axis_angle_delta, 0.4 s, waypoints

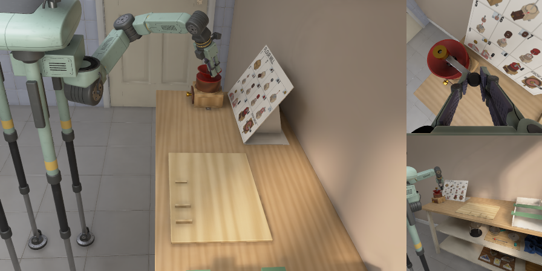R 733 159 1060, 37 31 -88, 61 -79 -2, 23. Base. Camera 487 -1272 1710, 13 81 -57, 99 -10 8

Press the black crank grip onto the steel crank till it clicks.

position: -0.1 0.0 0.0; rotation: 0.98 -0.17 -0.13 0.8; gripper: 4.1
base: 0.0 0.0 0.0
